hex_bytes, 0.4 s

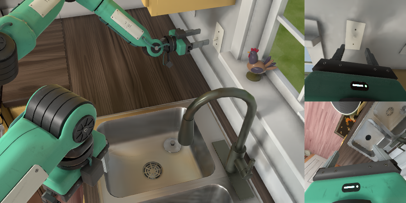R -121 532 278, 0 100 0, 50 0 87, 110. L 203 733 1050, 94 0 34, -34 -2 94, 65. Camera 1891, 1 73 69, 100 -1 0

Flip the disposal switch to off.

7FD7FB8018008008010007EF85048A811806800000
